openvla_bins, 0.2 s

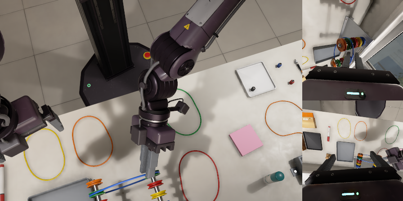R -232 76 566, 1 35 94, 87 -47 17, 110. L -8 162 693, -11 95 29, 55 30 -78, 14. Camera 915, -1 -36 -93

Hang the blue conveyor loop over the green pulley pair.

128 128 128 128 128 128 255 129 119 125 128 128 128 33
